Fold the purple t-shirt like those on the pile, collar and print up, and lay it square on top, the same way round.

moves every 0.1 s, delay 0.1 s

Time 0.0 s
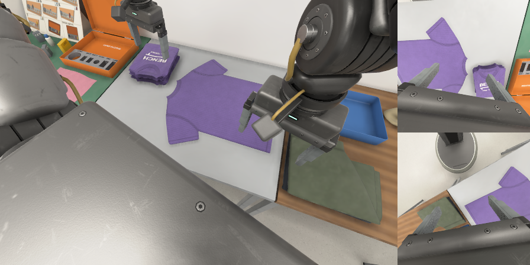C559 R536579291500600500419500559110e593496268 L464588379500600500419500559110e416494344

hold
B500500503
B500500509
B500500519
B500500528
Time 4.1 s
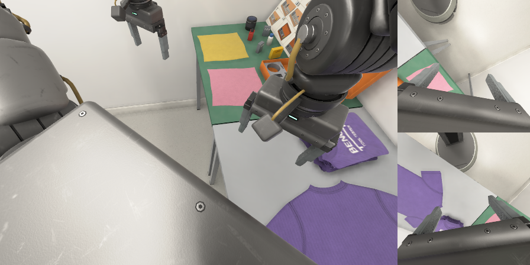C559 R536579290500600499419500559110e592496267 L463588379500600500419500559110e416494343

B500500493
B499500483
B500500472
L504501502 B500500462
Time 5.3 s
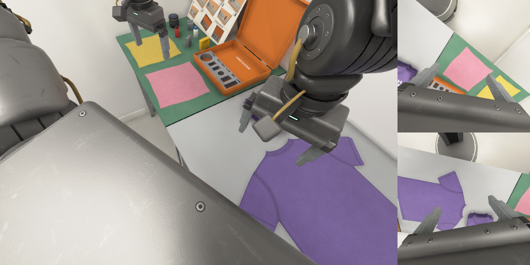C559 R536579290500600500419500559110e593496268 L464588379500600500419500559110e417494344

B500500419
B500500420
B500500424
B500500430
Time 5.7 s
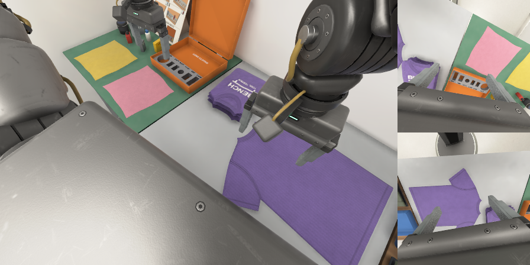C559 R537579291500600500419500559110e593496268 L464588379500600500419500559110e417494344

B500500435
B500500442
L499499499 B500500451
B500500461
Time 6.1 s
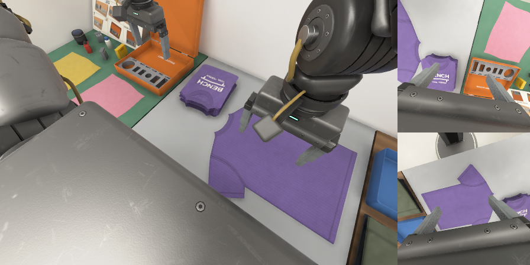C559 R536579291500600500419500559110e593496268 L464588379500600500419500559110e417494344

L498500500 B500500470
B500500480
L498500500 B500500490
R499500501 L498500499
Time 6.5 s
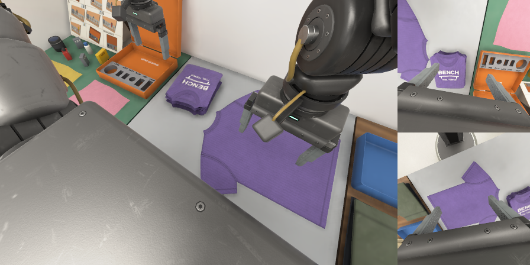C559 R537579291500600500419500559110e593496268 L464588379500600500419500559110e417494344

hold
R499500500
hold
hold
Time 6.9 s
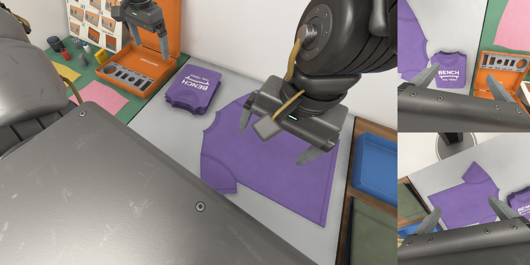C559 R536579291500600500419500559110e593496269 L464588379500600500419500559110e417494344

hold
R500497500e500497500 L500496500e500497500
R500490500e500490500 L500490500e500490500
R500481500e500481500 L500481500e500481500
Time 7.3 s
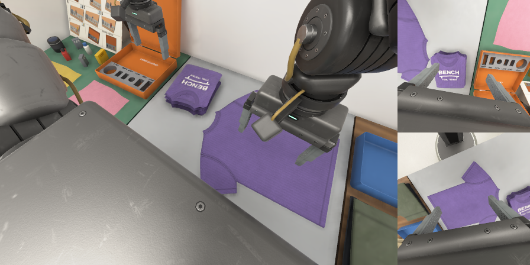C559 R536579291500600500419500559110e593496268 L464587379500600500419500559110e416494344

R500474499e500475499 L500474499e500476499
R500471499e500473498 L500471499e500474498
R500473499e500475498 L500473499e500475498
R500476500e500477499 L500476500e500477499
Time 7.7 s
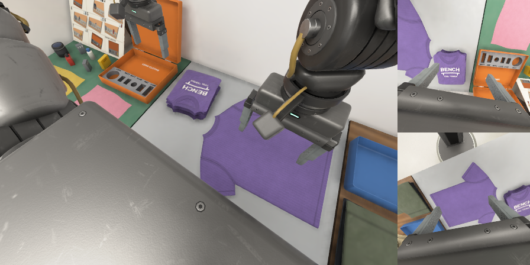C559 R536577291500600500419500559110e593495268 L464586379500600500419500559110e416494344

R500479500e500479500 L500479500e500479500
R500480501e500479501 L500480500e500479501
R501482500e500480502 L500481500e500479502
R500486500e500483503 L500485500e500482503
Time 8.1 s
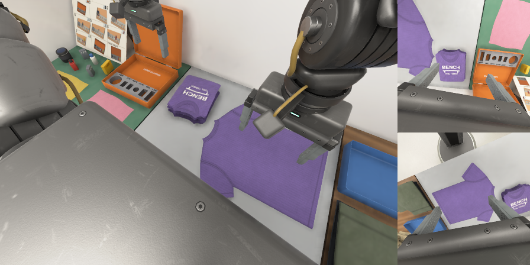C559 R536578291500600500419500559110e593495268 L464586379500600500419500559110e416494344

R500493499e500491502
L500499499
hold
hold
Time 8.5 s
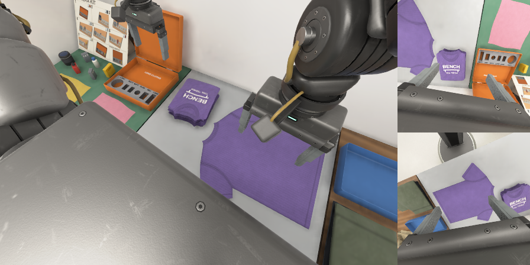C559 R536579291500600500419500559110e593496268 L463588379500600500419500559110e416494344

hold
R501500499500501500460
R506502497500504500460e503496495
R511506495500508500460e507493491
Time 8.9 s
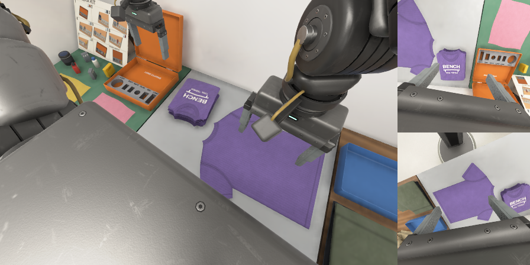C559 R537579290500600500420500561110e594495268 L464588379500600500419500559110e416494344

R517510493501513500500e513497491
R521512491501517500460
R523514490501518500468
R522514490501518499500
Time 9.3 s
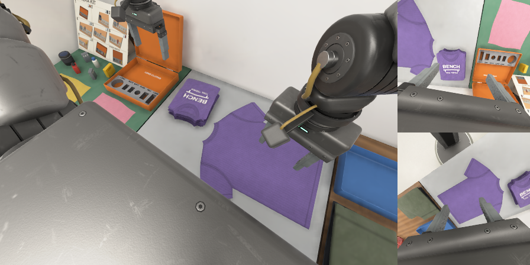C559 R545584287500600501435499576070e600496265 L464588379500600500419500559110e416495344

R521515490501518499500
R520514491501518500500
R520514491501518500500
R520514491501518500500
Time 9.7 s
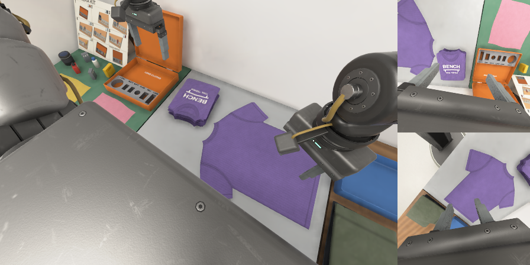C559 R553590283501600502456499590050e608501263 L464588379500600500419500559110e416495344

R520515491501518500500
R519515492501518500500
R518516492501518499500
R517516492502518500500
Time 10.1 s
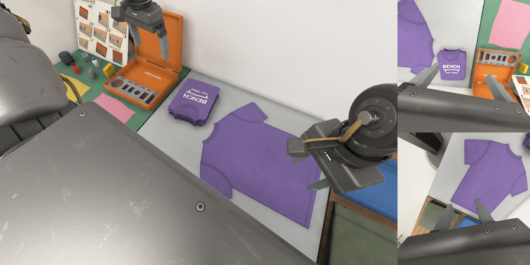C559 R561596280502600503480497598050e614506261 L463588379500600500419500559110e416495344

R517515492502518500500
R517515492501518500500e513509493
R516516493501518500500e511509495
R515517493502518500500e509505494
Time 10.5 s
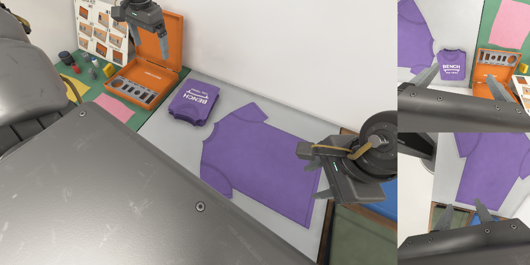C559 R567603277503600505505495600050e619510259 L463588379500600500419500559110e416494344

R515516493502518500500e507501493
R515516494502518500500e507503494
R514516494501518501500e510509495
R514517494501517501500
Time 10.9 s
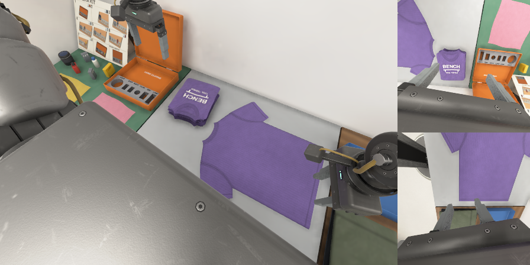C559 R573609275504600506531493595050e623512256 L464587379500600500419500559110e416494344

R514517494502517501500
R513518494502518500500e508510498
R512518494502519500500e504505499 L500500500
R511517495502518500500e505506499
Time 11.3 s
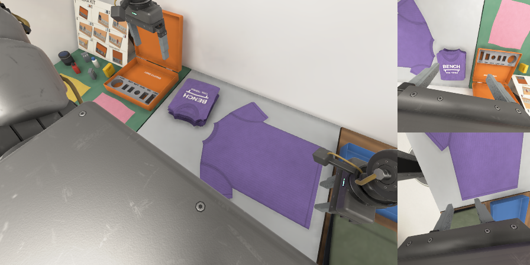C559 R578617272504600508553491584050e626516255 L463588379500600500419500559110e416494344

R511517495502518501500e508512497
R510518495502518501500
R511519495502518501500
R510519495502517501500
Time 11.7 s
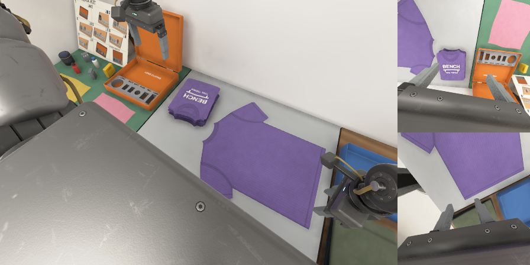C559 R583624270505599509573490568050e629523254 L464588379500600500419500559110e416495344

R509518496502517501500
R508518496502518501500
R508519496502518501500
R508520496502518501500
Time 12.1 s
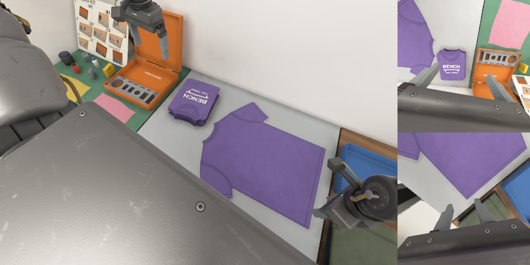C559 R586632269506599510588490547050e633531253 L464588379500600500419500559110e416495344

R508519497502518502500
R507519497502518502500
R506520496502518501500e505516498
R505520497502517501500
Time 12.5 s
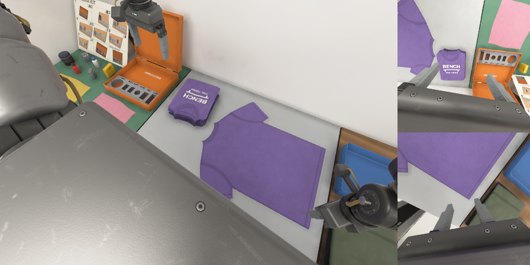C559 R589640268506599511597491524050e635538252 L463588379500600500419500559110e416495344

R505520498502517501500
R504520498503518502500
R504520497503518502500
R504521497502518502500e505524493
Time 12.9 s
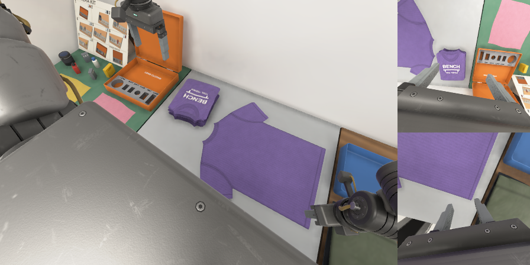C559 R591648267507599513600493499050e638547250 L464588379500600500419500559110e416495344

R504521498502518502500e506529490
R503521499503518502500e505529490 Le500500499
R502521498503518502500e503525491
R502520499502517501500
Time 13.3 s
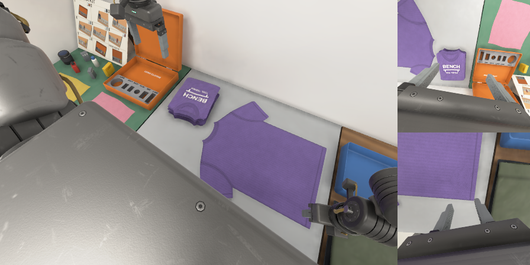C559 R592656266508599514596496474050e639556246 L464587379500600500419500559110e416494344

R501521499502516502500
R500518500502515502500
R500514499502512501500
R500510499501508501500
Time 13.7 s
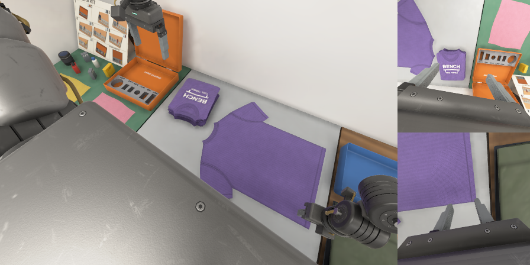C559 R592664266508599514589499454050e639564245 L464587379500600500419500559110e416494344

R500505500501504500500
R500502500
R500500500500500500500
hold
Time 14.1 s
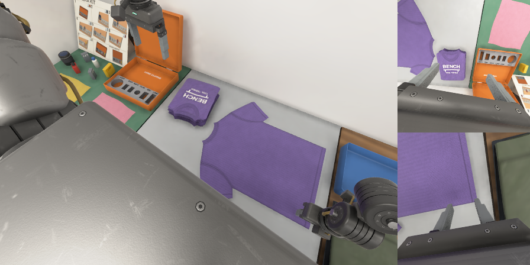C559 R593665266509599515587500451050e639565244 L464587379500600500419500559110e416494344

hold
hold
L498501500
L494502500500499499500
L488505501500498499500
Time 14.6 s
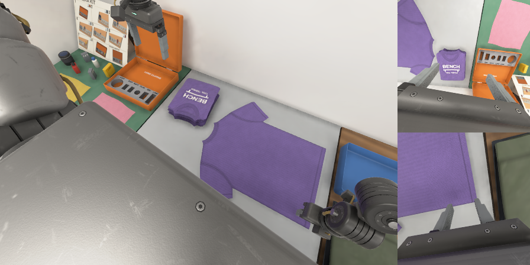C559 R593665266509599515587500451050e639565244 L462588379500600500419500559110e415495344

L484507501500497498500
L480510500499497498500
L476513499499496497500e475514495
L474517497499496496500e472517494
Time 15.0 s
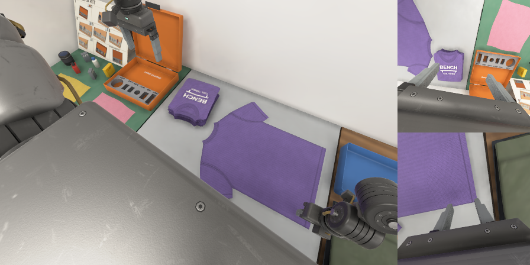C559 R593665266509599515587500451050e639565244 L455592379503600499417503555110e407499343

L473522495498495496500e469522494
L473527491497496495500e468528494
L475533488497496495500e467533493
L479537484496497494500
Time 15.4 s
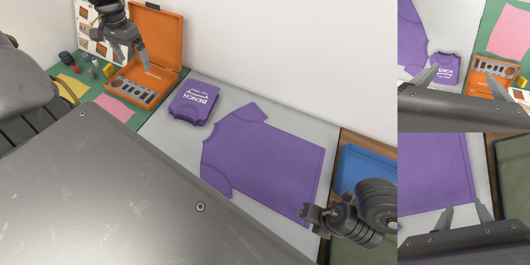C559 R593665266509599515587500451050e640565244 L445602376511599496414511550110e394510340

L484543480495498493500
L492547476494500492500
L501551471493501492500e477555497
L510553467493503492500e482561498
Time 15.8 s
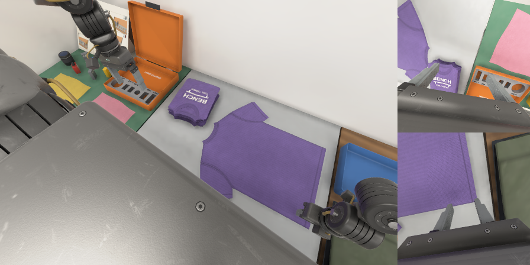C559 R593665266509599515587500451050e640565244 L441621367521597488415524547110e383530338

L521555462493506491500e489566500
L532553458493509490500
L543550453492511489500e506569505
L552547449493514488500e516570508
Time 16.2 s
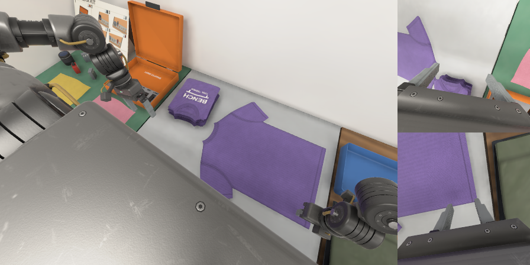C559 R593665266509599515587500451050e640565244 L452643350532591475425541553110e381557338

L561540447494517488500e527567512
L566534442495521488500e536565514
L569525441497523488500e546560516
L568518439498526488500e555554518
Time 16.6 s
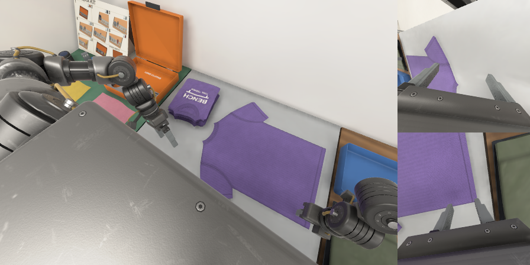C559 R593665266509599515587500451050e640565244 L478657327538583459451556567110e395584343

L565510438500528488500e562545519
L560504438502529488500e568536519
L554501438504531488500e574528518
L545499441506532488500e577519516
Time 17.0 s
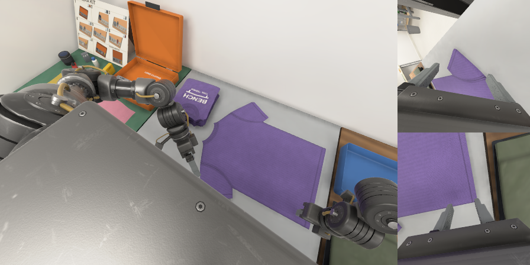C559 R593665266509599515587500451050e639565244 L503660302532578446491559580110e422600351

L536497446508533489500e579510514
L527496451510533490500e580501512
L519497458511533490500e580493508
L512499465512533491500e577486505
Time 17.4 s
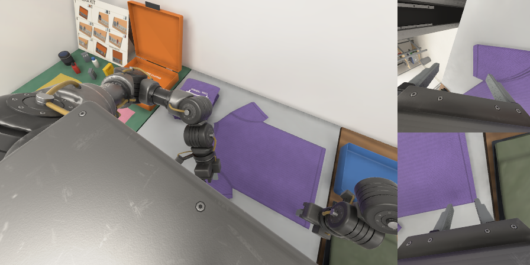C559 R593665266509599515587500451050e639565244 L515659282518582445538546581110e454601356

L506501473514533492500e574481501
L502502481515532492500e571476497
L499504489515530493500e564473495
L497505496515528494500e560471491
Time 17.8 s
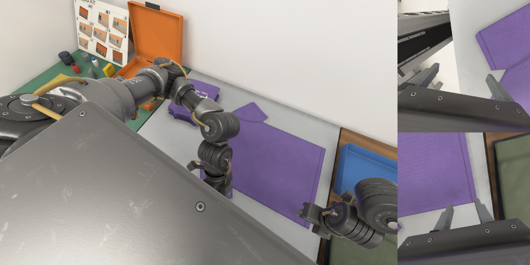C559 R593665266509599515587500451050e639565244 L517660274506590458574525562110e482592356

L496505503515527495500e555470488
L496505509515525496500e549471486
L496504512515523496500e544472485
L496503514514520497500e538474485
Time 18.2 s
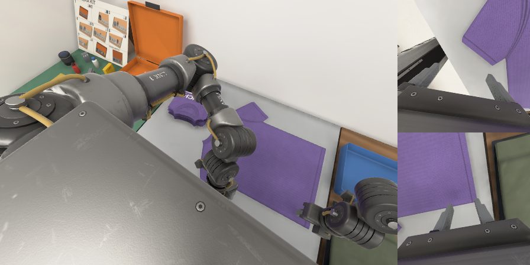C559 R593665266509599515587500451050e639565244 L515662277500597477593509535110e503581350

L497502516512518497500e531475485
L498502517511516498500e527477486
L499501516510513499500e523481487
L499500514509511499500e520484488
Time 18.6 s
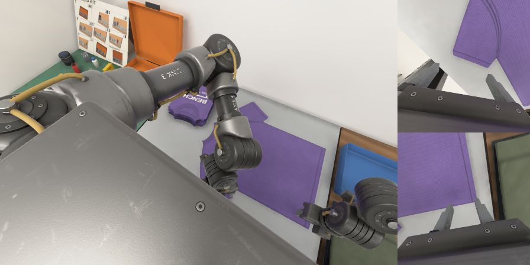C559 R593665266509599515587500451050e639565244 L514663283499600493599502514110e514572345

L500499511507508499500e515488489
L500500508505506499500e510492493
L500500504502503500500e505494497
L499500502e501498498
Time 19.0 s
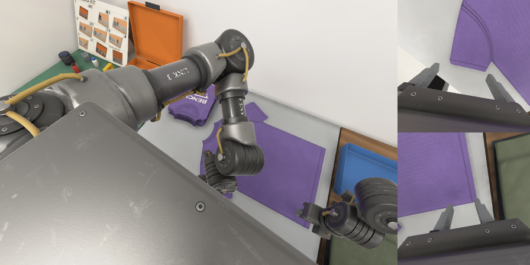C559 R593665266509599515587500451050e639565244 L515663287500600500600500505110e518568342

hold
L500500500500500500500
hold
hold
R499506499 L499508499500500500460
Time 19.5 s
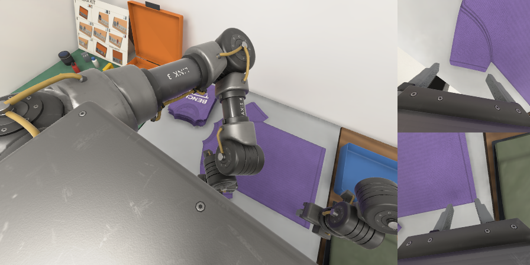C559 R593665266509599515587500451050e639565244 L515663287500600500600500505110e518568342

R498512498 L499516498500500500460
R499517498 L500523499500500500460
R500518499 L501523500500500500460
R500518500 L500522500500500500463
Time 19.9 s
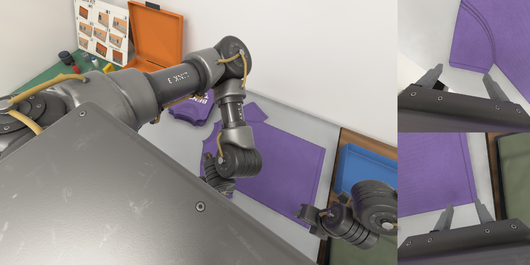C559 R592670265509599515587500451050e639571243 L515670286500600500600500505080e516575342

R500516500 L500518500
R500513500 L500514500
R500510500e501512492 L500511500
R500507500e501512491 L500508499
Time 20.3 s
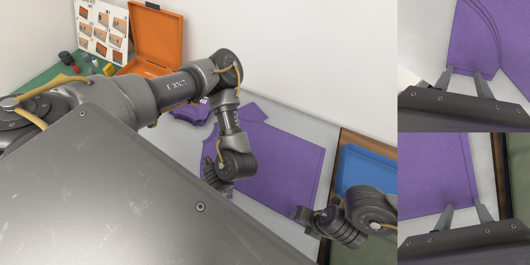C559 R592676265509599515587500451050e639576241 L515676286500600500600500505050e513581342

R500506500e501511491 L500506499e494510501
R500504500 L500504500e492510502
R499503500 Le491510502
L499502500
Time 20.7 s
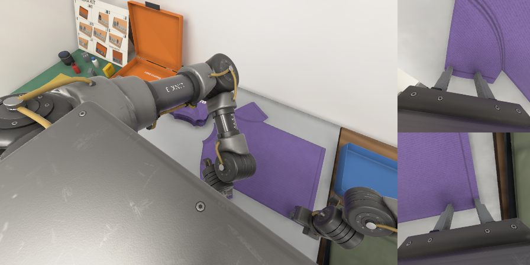C559 R592678265509599515587500451050e639579239 L515679286500600500600500505050e511584343

hold
hold
R500502500500500500484 L500502500500500500490
R497502502 L503502501500500500490
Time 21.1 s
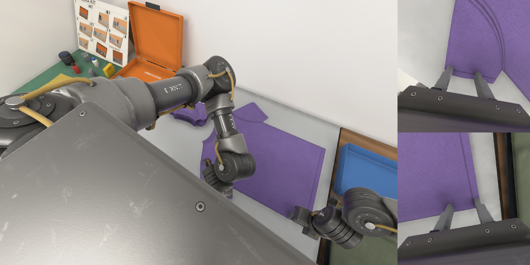C559 R592679265509599515587500451050e639579239 L515679286500600500600500505050e510585343

R494502503 L507502501500500500490
R495502503 L506502501500500500490
L504502500500500500490
L501502500
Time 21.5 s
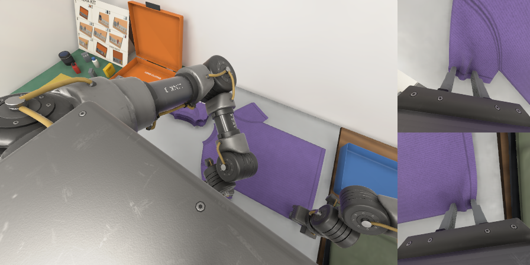C559 R591678266509598515587500451034e638579241 L516679286500600500600500505030e511585342

L500502500500500500503
hold
hold
hold
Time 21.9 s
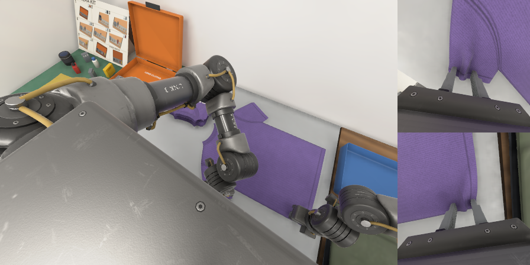C559 R591678266509599515587500451034e638579241 L517679286500600500600500505033e511585342

hold
R496502502500500500490 L504502501500500500490
R494502504500500500490 L507502501500500500490
R494502504500500500490 L507502501500500500490
R498502502500500500492 L503502501500500500493
hold
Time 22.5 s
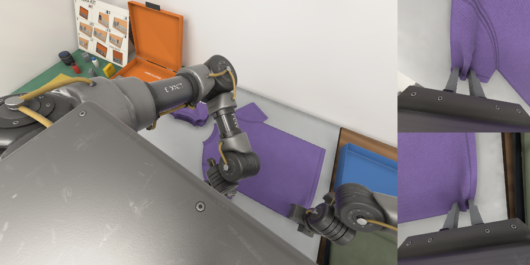C559 R589678267509598515587500451018e636580243 L519679287500600500600500505017e511584342

hold
hold
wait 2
R498502501500500500492 L503502500500500500492
R496502502500500500492 L506502500500500500492
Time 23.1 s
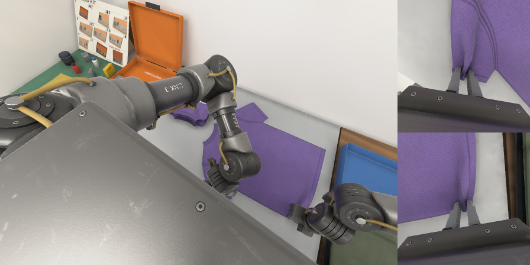C559 R589678267509598515587500451016e636580243 L519679287500600500600500505016e511584342

R496502502500500500492 L506502501500500500492
L503502501500500500494
R499502501
hold
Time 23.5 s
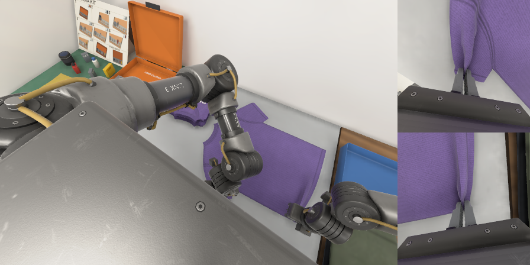C559 R588678268509598515587499451007e635580244 L520679287500600500600500505005e512584342

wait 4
R500499501499500501500 L501496501500502500500
R500495501498500502500 L501489501499504499500
R501491502497500502495 L502482503498506498500
R501488503496500502500 L502477505498507498500
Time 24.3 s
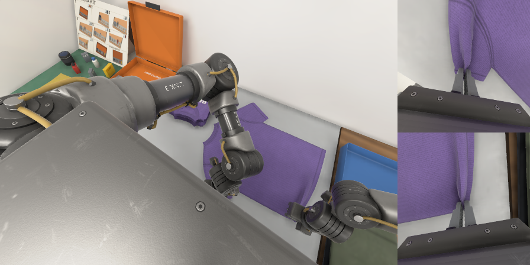C559 R587677268507599513587500451007e636578245 L520676287501600499600499501005e511581344

R501487504496500502500 L504475507498508498500
R502487504496500503500 L505476509498508498500
R504488505495500503500 L506478511498507498500
R504489506495500502500 L507479513498507498500
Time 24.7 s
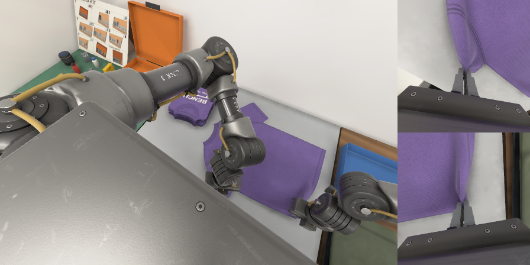C559 R589672269504600508587500451004e637573246 L522666290504600496599496491005e509572349

R504489508496500502500 L508480515498507498500
R504490508496500502500 L508482516497507498500
R505490509496500502500 L509483517497507498500
R505491509496500502500 L510484517498506498500
